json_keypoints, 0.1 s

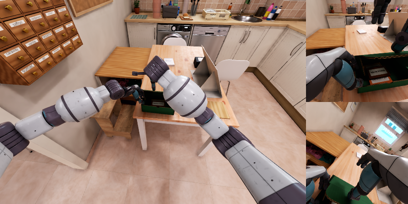R 788 34 983, 26 -1 -96, 96 -5 26, 101, tips 21 -3 153, 30 118 155, 6 118 154. L 756 122 832, -1 -50 -86, -100 -6 5, 38, tips 24 -29 153, 31 -87 154, 6 -88 154. Base. Head 4 48. Camera 200 5 1425, 67 5 -74, 7 -100 0
{"right": {"points": [755.9, 35.4, 1099.1, 729.4, 37.6, 967.4, 845.7, 31.1, 999.3], "thumb": [21.3, -3.1, 153.3], "index": [29.7, 118.0, 154.8], "middle": [6.0, 118.1, 154.3]}, "left": {"points": [756.8, 182.4, 935.2, 727.0, 120.2, 832.8, 784.7, 123.8, 830.2], "thumb": [24.1, -29.1, 153.1], "index": [30.8, -87.0, 154.0], "middle": [5.7, -87.6, 154.3]}, "base": [0.0, 0.0, 0.000], "head": [0.071, 0.837]}

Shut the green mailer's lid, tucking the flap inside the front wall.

{"right": {"points": [733.4, 36.9, 1069.5, 703.8, 38.9, 938.1, 822.4, 32.3, 968.5], "thumb": [21.5, -4.8, 153.1], "index": [29.7, 117.8, 154.5], "middle": [6.0, 118.2, 154.4]}, "left": {"points": [756.6, 182.8, 930.5, 725.5, 121.1, 828.1, 783.8, 124.9, 824.8], "thumb": [21.1, -28.3, 153.2], "index": [29.7, -87.9, 154.3], "middle": [6.2, -87.6, 154.4]}, "head": [0.073, 0.836]}
